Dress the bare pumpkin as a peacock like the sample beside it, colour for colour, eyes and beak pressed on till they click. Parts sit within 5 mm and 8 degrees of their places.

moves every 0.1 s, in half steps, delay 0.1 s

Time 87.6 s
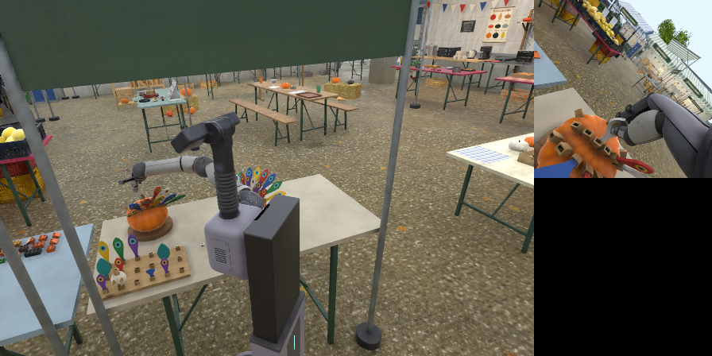C525 R329666584478596516452475584000t512531604i519542606m505543604r491536547e426625546

hold
hold
Rm499487493
hold
R502496494
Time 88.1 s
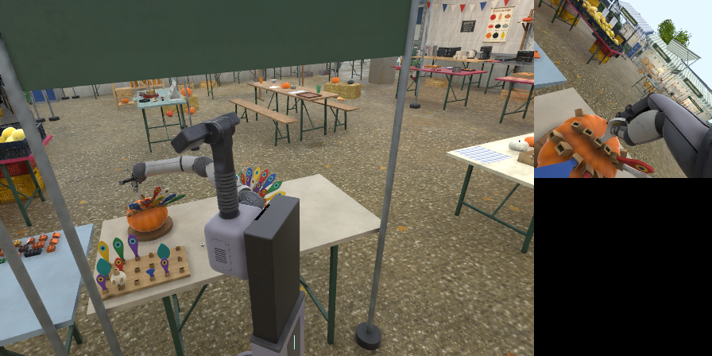C525 R330666584478596516452475584000t511531604i519542605m506544605r491536547e426625546

hold
hold
hold
R501498498501506503500m497485490
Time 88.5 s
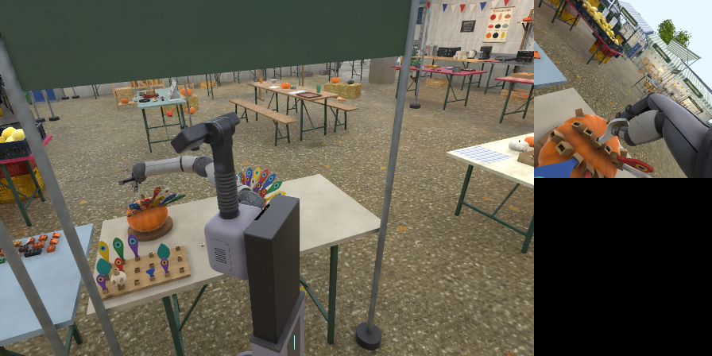C525 R330666584478596516452475584000t510532604i519541605m506544605r491536547e426624546

R501498498503514507500e497504498
R502496497502520511500
R500498496502522511500
R500496496502520511500
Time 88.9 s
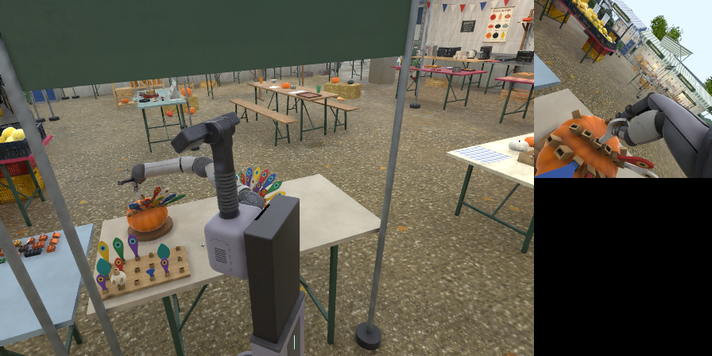C525 R330666584476595519460472587000t510532604i519541605m506544605r491536547e426625546

R502498497503516507500t508530483
R502498497501512506500
R502498497502508504500
hold
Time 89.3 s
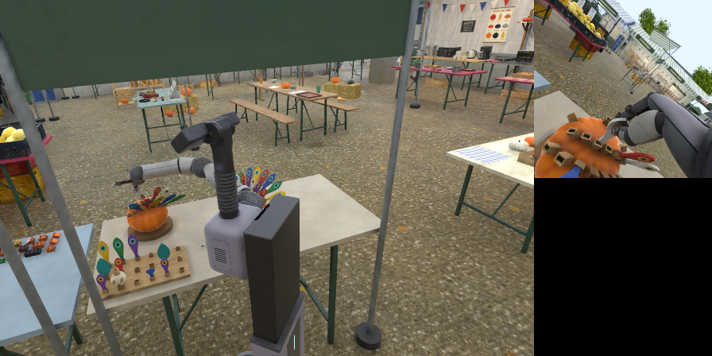C525 R330665584473594523470470591000t510532603i519541605m506544605r491536547e424624544

hold
R501496498
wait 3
R501500498500502500500
R501504498499506502500t509530483m498484489
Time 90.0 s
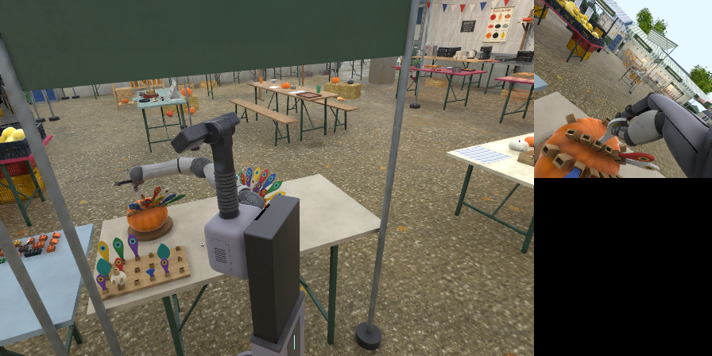C525 R330665584473593523471469590000t510532603i519541605m506544605r491536547e424624544

R501508498501508503500
R501512498502508504500
R502512501
R502512501m499485491
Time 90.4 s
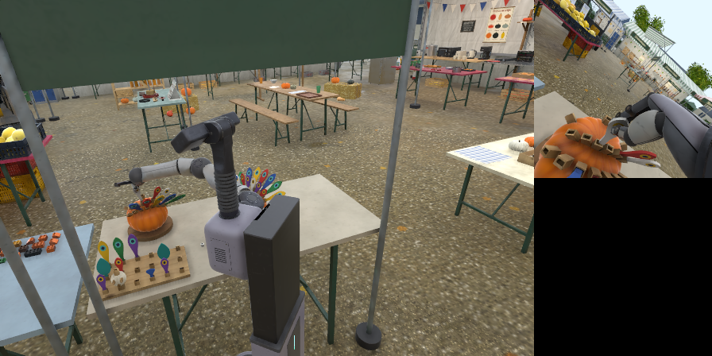C525 R329667584472593525475468591000t511531604i519542605m504544604r491536547e423625544

R502512501
R502512501
R502512501
R502512501
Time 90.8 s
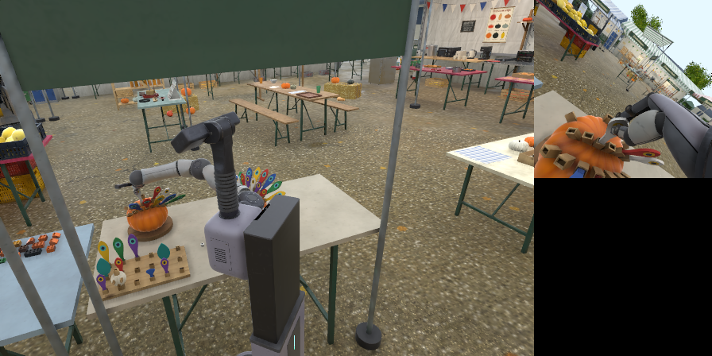C525 R329669585472593525476468592000t512532604i519542605m506544605r491536547e423626544

R501498498
hold
Rm498484490
hold
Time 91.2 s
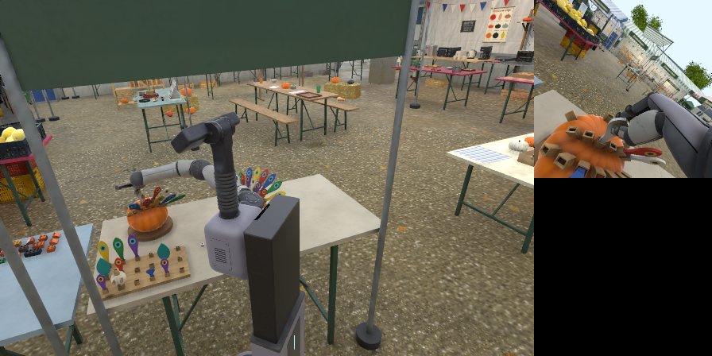C525 R329670585473593525476468592000t511532604i519542605m506544605r491536547e423626544

hold
hold
hold
R502500497
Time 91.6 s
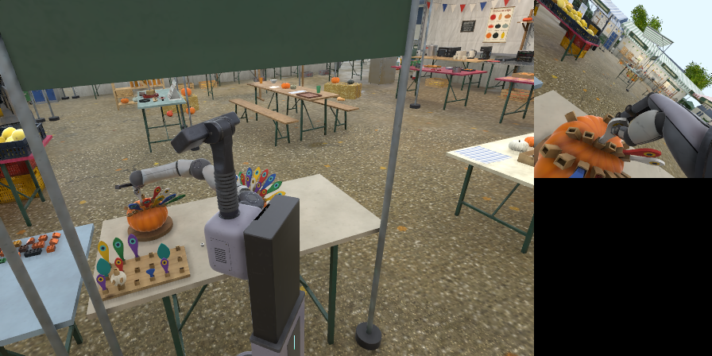C525 R329670585472593525476468591000t511532604i519542605m505544605r491536547e423626544

R503504499498496499500
R503508499498494499500
R503512502498494499500
R502514501498494499500
R502512501499494497500
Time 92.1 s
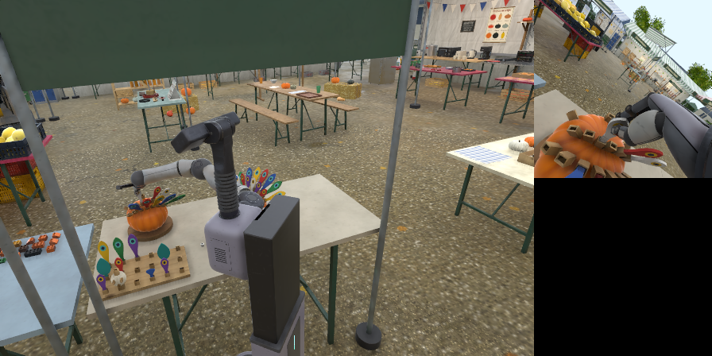C525 R330671585472593524473469591000t511532604i519542605m505544605r491536547e423627545

R502510501499494497500
hold
R503502499500498500500
hold
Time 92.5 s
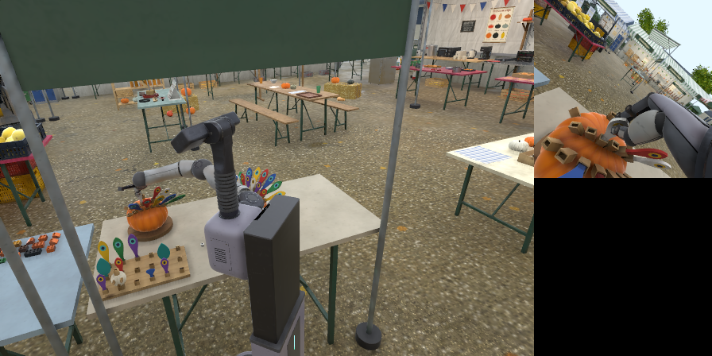C525 R330673586473594522470469590000t511532604i519542605m505544605r491536547e424627546

hold
hold
Rt506521491i497488494m499489493
R501500498t501505499i499497499m500497499
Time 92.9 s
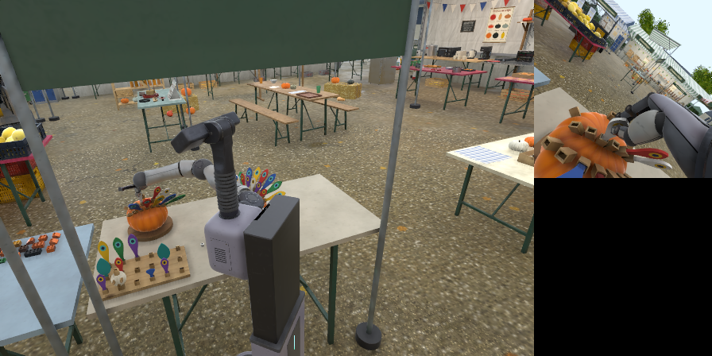C525 R330673586472593522469469590000t511532604i519542605m505544605r491536547e424627546

Rt500499500i500501500m500501500
R500498496t500498499i500502500m499502500
Rt500497500i500505501m500504500
R500494496t500496500i500506500m500506500r500500501
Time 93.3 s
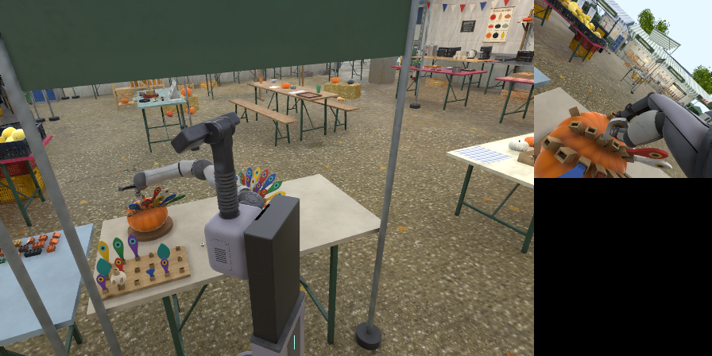C525 R330674586472593522469469590005t512528604i519545606m506547605r491536547e424627546

R500490496t500487500i500516499m499514500r500499504
R502486494t501488500i500514500m499514500r500499504
R500480493i500512499r500499504
R500470488r500499504
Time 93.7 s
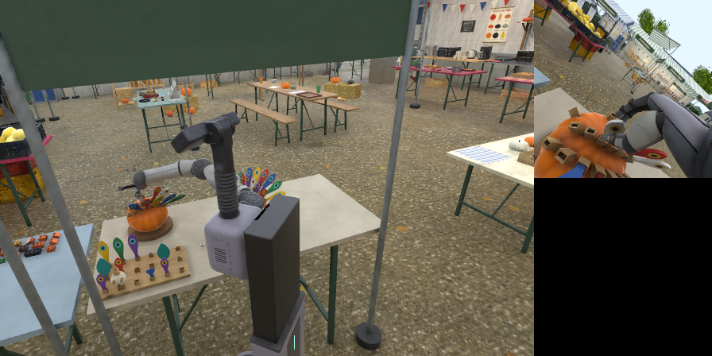C525 R330672586472593522469469590032t512517604i519560606m505561605r491535551e424627546

R502448482m500502500
R504428472i501501500r500499503
R516424453499500497500
R527434434496500495500e526456500
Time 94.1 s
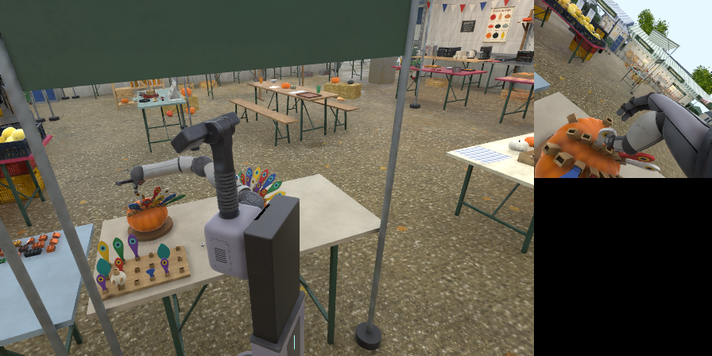C525 R330664583472593522470469590035t512515604i520563605m505563605r491534555e425623545

R547460411494500491500
R561486392492500490500
R573508378490500489500
R580522373490500486500e537464505
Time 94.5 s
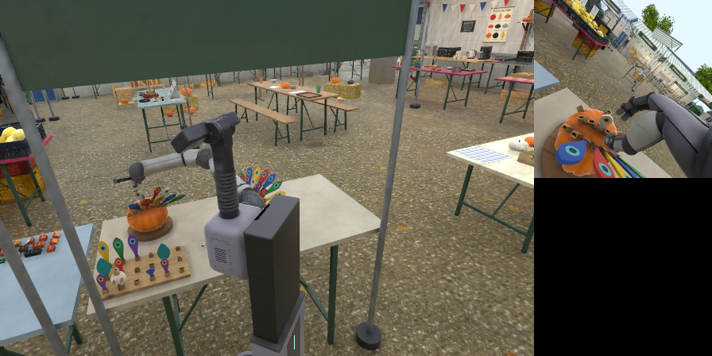C525 R340658565477596518468475591036t512515604i520563605m505563605r491534555e433613545

R581532372490500486500e529474502
R580540373490500486500e518480497
R577546374490502486500e507484493
R577552374490502486500e499486487
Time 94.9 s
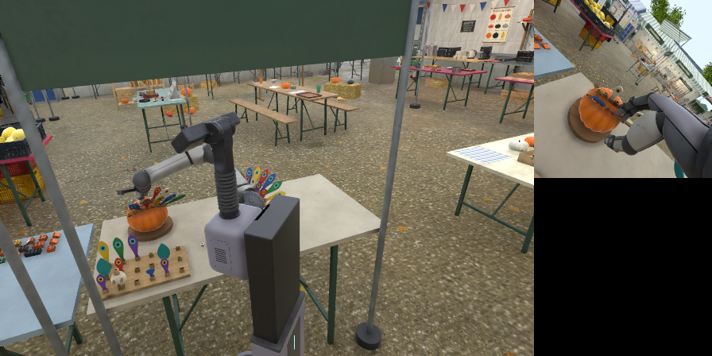C525 R352663546483598513466482592036t512515604i520563605m505563605r491534555e436609545

R576558376490502486500e489490484
R577562378490500486500e481496478
R575566382490500486500e473500476
R574572383490500486500e463506469
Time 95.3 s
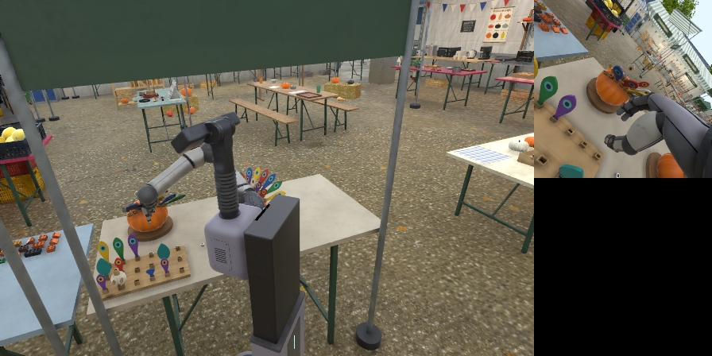C525 R367675522491599507466491593036t512515604i520563605m505563605r491534555e434607541

R568578389490502486500e453512466
R561584399490502489500e447520464
R547586421492500490500e448528467
R535582444e453534473
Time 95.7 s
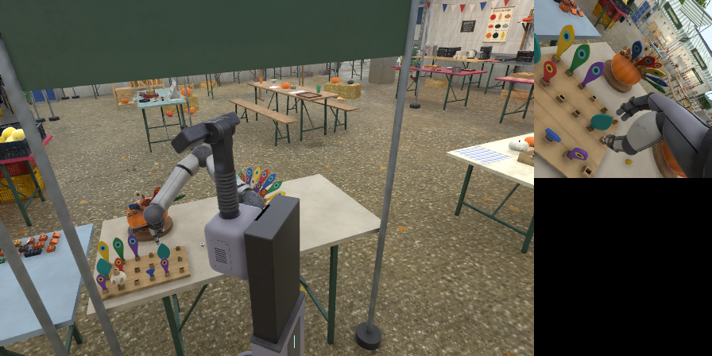C525 R378689504498600502466498594036t512515604i520563605m505563605r491534555e425610535

R519568470
R510550485498500499500
R503528495
hold
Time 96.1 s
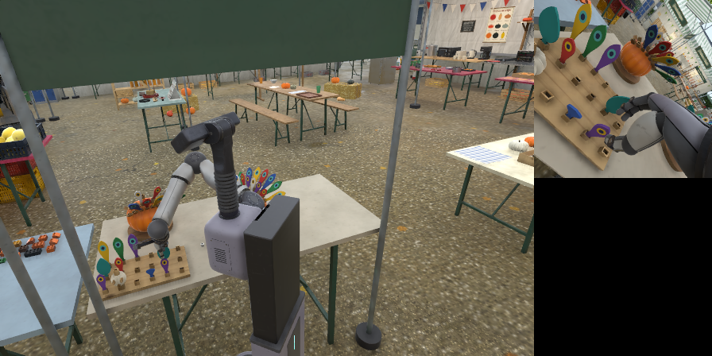C525 R380698500500600501466499594036t512515604i520563605m505563605r491534555e421614533

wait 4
R500500500
hold
hold
R500500500
hold
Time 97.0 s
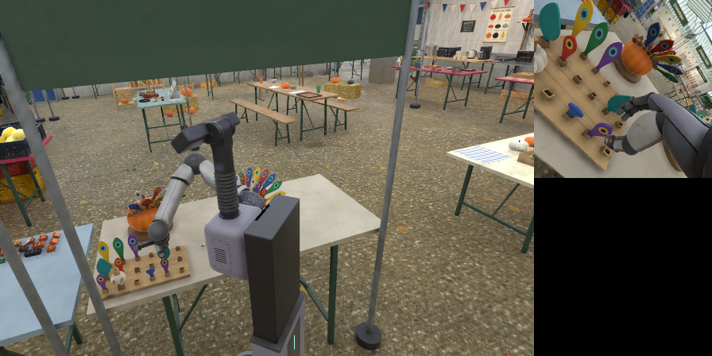C525 R380700501500600500466500594036t512515604i520563605m505563605r491534555e420615533

hold
R499510497t500505500i500496500m500495500
R499522497
R500538496i500496500m500495500
R499546497t500503500i500496500m500495500
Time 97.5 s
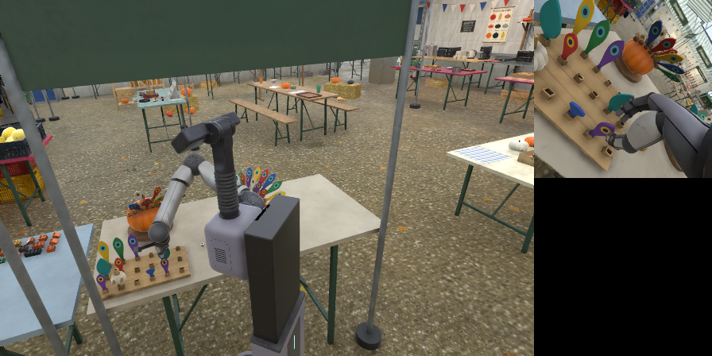C525 R380703500500600500466500594027t512519604i520559605m505558605r491534555e419617532

R499544497i500496500m500495500
R499532497498500499500t500503500i500496500m500495500e487524499
R501518498i500496500m500495500
Rt500503500i500496500m500495500
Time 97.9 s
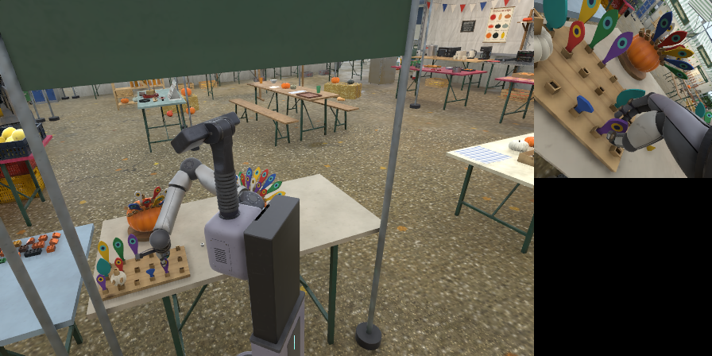C525 R380709500500600500466500594019t513522604i520554605m505552605r491534555e416621531

Rt500503500i500496500m500495500
Rt500503500i500495500m500495500
Rt500503500i500495500m500495500
Rt500503500i500495500m500495500
